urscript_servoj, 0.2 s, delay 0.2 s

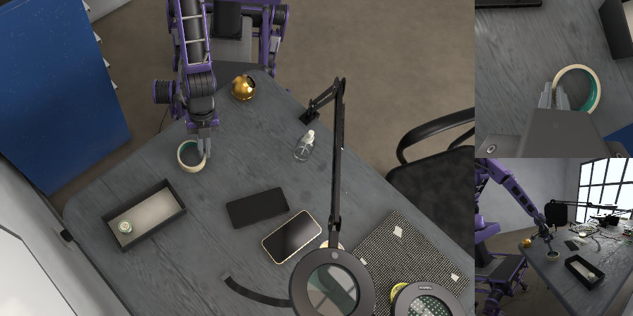R joints 20 50 20 100 -30 18 4, 597 -34 30, 29 6 -96, 23 -97 1, 6. Torso joints 82. Camera 1091 14 1064, -43 4 -90, -4 100 6
servoj([0.3567, 0.8682, 0.3467, 1.7401, -0.5152, 0.3192, 0.0727])
rq_move(237)
set_torso([0.082])

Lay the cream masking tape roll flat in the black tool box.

servoj([0.4290, 0.8523, 0.4368, 1.6126, -0.4715, 0.4862, -0.0186])
rq_move(255)
